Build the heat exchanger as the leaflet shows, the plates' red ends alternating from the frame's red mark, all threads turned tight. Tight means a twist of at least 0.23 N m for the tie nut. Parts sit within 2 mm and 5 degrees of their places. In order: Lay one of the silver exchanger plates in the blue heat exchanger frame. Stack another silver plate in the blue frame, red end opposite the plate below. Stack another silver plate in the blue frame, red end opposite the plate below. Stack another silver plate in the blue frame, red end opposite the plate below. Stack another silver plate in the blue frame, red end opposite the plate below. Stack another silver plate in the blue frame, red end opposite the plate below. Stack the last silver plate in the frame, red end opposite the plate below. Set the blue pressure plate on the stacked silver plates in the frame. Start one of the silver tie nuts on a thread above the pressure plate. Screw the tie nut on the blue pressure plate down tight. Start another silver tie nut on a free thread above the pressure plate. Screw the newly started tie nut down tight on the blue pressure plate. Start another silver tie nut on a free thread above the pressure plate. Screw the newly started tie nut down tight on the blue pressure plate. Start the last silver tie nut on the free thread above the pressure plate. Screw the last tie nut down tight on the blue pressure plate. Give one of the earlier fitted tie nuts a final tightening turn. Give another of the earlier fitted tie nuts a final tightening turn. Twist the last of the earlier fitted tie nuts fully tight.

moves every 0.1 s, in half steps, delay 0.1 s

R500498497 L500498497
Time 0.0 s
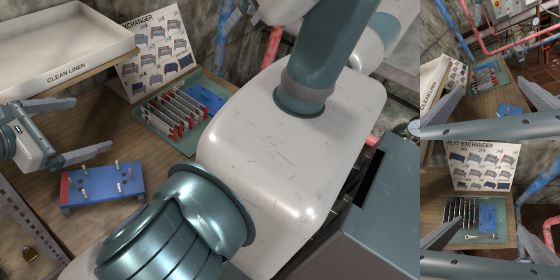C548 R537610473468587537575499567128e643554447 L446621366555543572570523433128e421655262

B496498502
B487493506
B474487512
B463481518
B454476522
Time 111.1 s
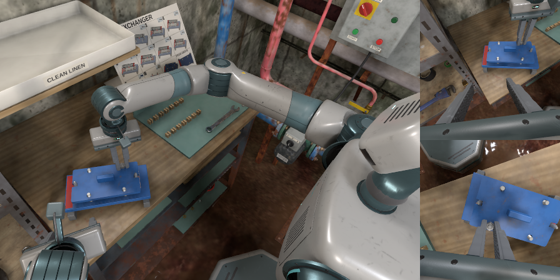C548 R451691386500600499406500465016e523630432 L440662321472577558590500544076e467633201

hold
hold
R502498503500500500511
hold
hold
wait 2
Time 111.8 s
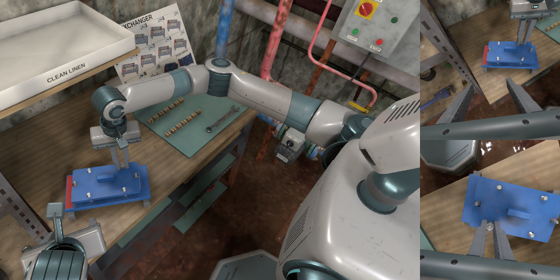C548 R451691386500600499405499468016e523630432 L440662321472577558590500544076e467633201

hold
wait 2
R503496500
R503486500500494500500
R504476502500486500500
R510460510500470500500
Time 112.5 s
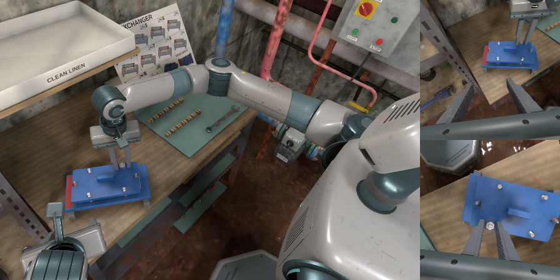C548 R451690386500600499406500466027e523629432 L440662321472577558590500544076e467633201

R520448523500456500500
R540450552500446500500
R562462581500440500500
R581478609500438500500e582492591
R593490625500436500500e598496599
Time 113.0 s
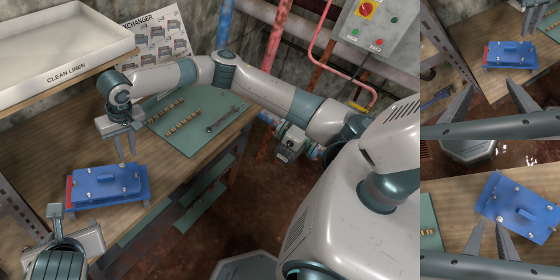C548 R460681398500600500426500433027e532625443 L440662321472577558590500544076e467633201

R599496633500436500500e607496597
R602498634499436498500
R603498635499436498500
R603500635500436497500
R603500635502436499500
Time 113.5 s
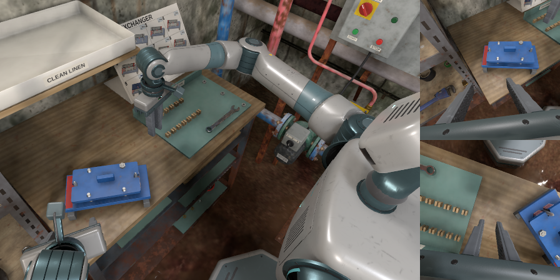C548 R478681423500600499459499409027e556625462 L440662321472577558590500544076e467633200

R603500635502436499500
R602500636500436500500e622498551
R603502635500436500500e624496544
R602506636500436500500
R602512634502436499500
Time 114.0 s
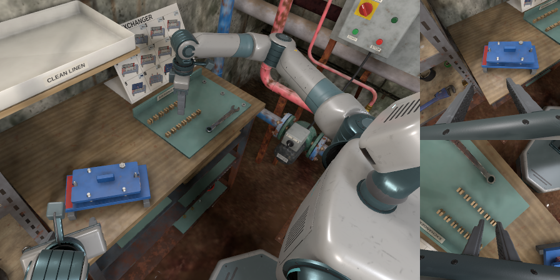C548 R499681451500600499504499400027e583625473 L440662321472577558590500544076e467634200

R599522633502436499500
R599532630502436499500
R598542629502436499500e596506510
R595546628500436500500
R596548626501436502500
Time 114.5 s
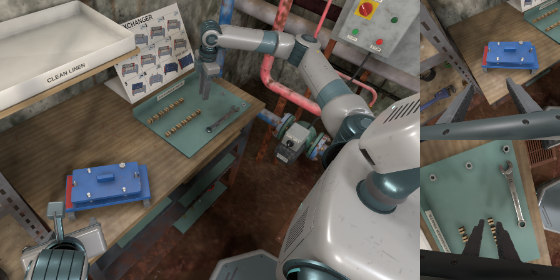C548 R519687479501600499548499412027e605627477 L440662321472577558590500544076e467634201

R592548624501438502500
R584546610503448500500
R572542594503460500500
R551532567503474500500
R533522543
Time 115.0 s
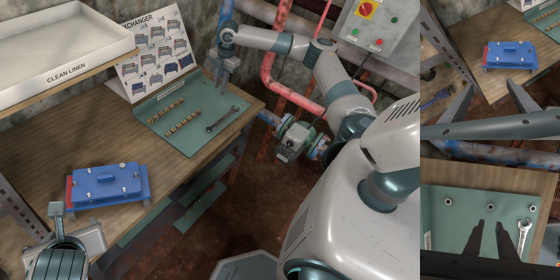C548 R536697503500600499577499436027e617629476 L440662321472577558590500544076e467634201

R516510521
hold
hold
hold
hold
hold
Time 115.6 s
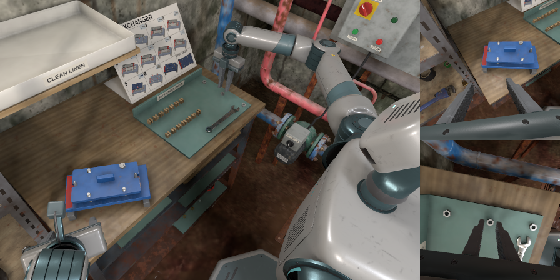C548 R539700507500600500579500439027e618630476 L440662321472577558590500544076e467634201

hold
R499498496
hold
R499498496
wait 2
R502502499
R502508499
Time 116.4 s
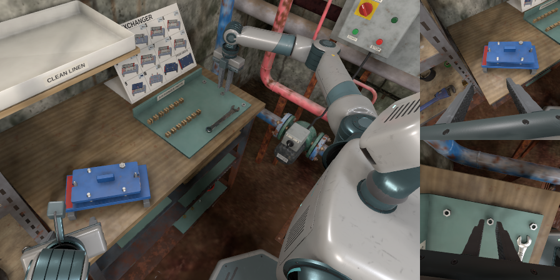C548 R539700506500600500579500439027e618630476 L440662321472577558590500544076e467634201

R503516498
R503524498
R503526498
R502526499
R502522499
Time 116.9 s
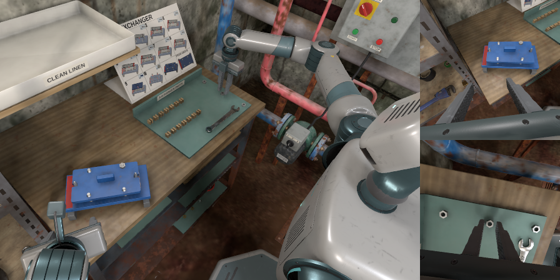C548 R539705506500600500579500439027e618631476 L440662321472577558590500544076e467634201

R502516499
hold
hold
hold
hold
R500498497500500500484
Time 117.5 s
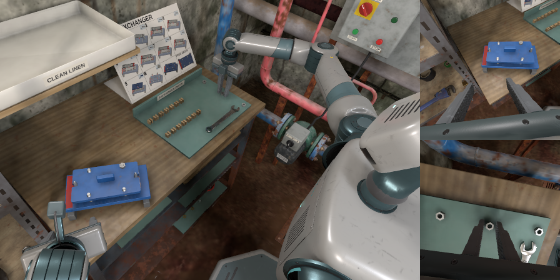C548 R539707506500600500579500439027e618632476 L440662321472577558590500544076e467634201

hold
hold
hold
R500492497500500500493
R499482496500498500500
R491466484500492500500
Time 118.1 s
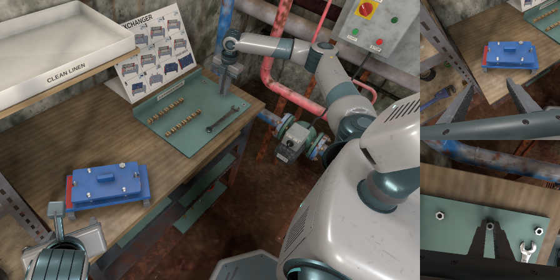C548 R539706506500600500580500439016e618632476 L440662321472577558590500544076e467634201

R475450464500482500500e484482502
R453440435500468500500e470478503
R433440405500454500500
R417444382500444500500
R409446371499438498500
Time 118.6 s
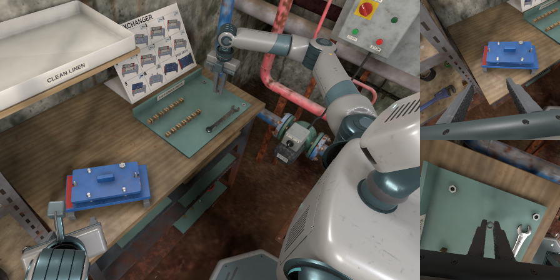C548 R528696492500600501592500460016e612628477 L440662321472577558590500544076e467634201

R407448365497436500500
R407448365497434500500e402486494
R407448365498434501500
R405450366500434500500
R404458364500436500500
